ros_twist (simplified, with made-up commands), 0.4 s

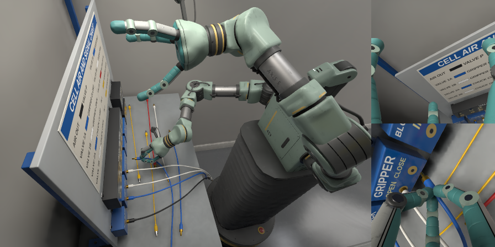R 675 -107 932, 75 -2 -66, -66 0 -75, 1, tips 0 -7 146, 10 3 146, -8 3 147. L 655 41 1536, 98 0 -17, 0 -100 0, 142, tips 0 82 147, 71 -41 147, -71 -41 147. Base. Camera 639 403 1732, -19 -65 -74, -98 20 8

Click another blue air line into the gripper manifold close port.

right_twist: {linear: {x: 0.005, y: 0.002, z: -0.001}, angular: {x: 0.00, y: 0.00, z: 0.03}}
right_gripper: {position: 0.000}
right_thumb: {thumb_x: 0.000, thumb_y: 0.000, thumb_z: 0.000}
right_index: {index_x: 0.000, index_y: 0.000, index_z: 0.000}
right_middle: {middle_x: 0.000, middle_y: 0.000, middle_z: 0.000}
left_twist: {linear: {x: 0.000, y: 0.000, z: 0.000}, angular: {x: 0.00, y: 0.00, z: 0.00}}
left_gripper: {position: 0.142}
left_thumb: {thumb_x: 0.000, thumb_y: 0.000, thumb_z: 0.000}
left_index: {index_x: 0.000, index_y: 0.000, index_z: 0.000}
left_middle: {middle_x: 0.000, middle_y: 0.000, middle_z: 0.000}
cmd_vel: {linear: {x: 0.000, y: 0.000}, angular: {z: 0.000}}
